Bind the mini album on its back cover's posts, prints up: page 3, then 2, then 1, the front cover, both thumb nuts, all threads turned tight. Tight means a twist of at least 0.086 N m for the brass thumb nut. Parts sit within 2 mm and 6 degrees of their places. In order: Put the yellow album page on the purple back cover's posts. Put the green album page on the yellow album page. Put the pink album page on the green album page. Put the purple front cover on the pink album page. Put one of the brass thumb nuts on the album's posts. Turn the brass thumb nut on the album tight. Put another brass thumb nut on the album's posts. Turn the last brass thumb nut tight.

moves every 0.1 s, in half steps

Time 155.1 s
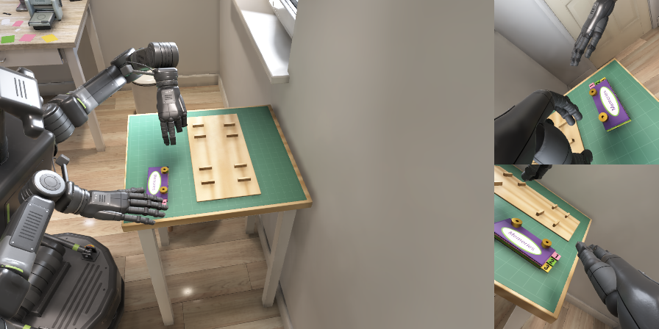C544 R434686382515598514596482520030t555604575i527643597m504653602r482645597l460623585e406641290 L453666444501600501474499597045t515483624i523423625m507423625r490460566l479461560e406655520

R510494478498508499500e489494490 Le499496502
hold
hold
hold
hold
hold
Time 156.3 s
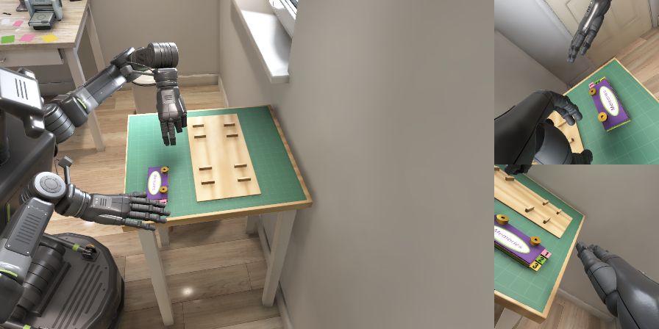C544 R435686379516598513597482517030t555604575i527643597m504653602r482645597l460623585e404640289 L452667444501600501474499597045t515483624i523423625m507423625r490460566l479461560e406654520

hold
hold
hold
hold
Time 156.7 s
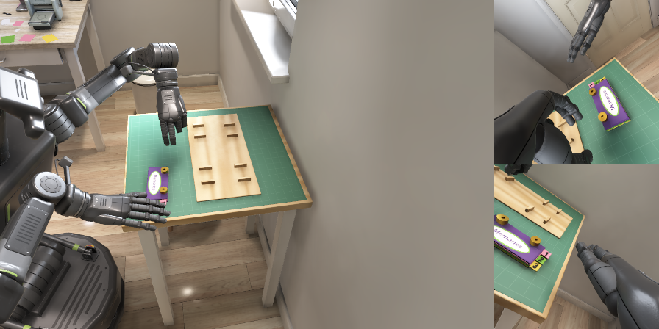C544 R435686379516598513597482517030t555604575i527643597m504653602r482645597l460623585e404640289 L452667444501600501474499597045t515483624i523423625m507423625r490460566l479461560e406655520

done
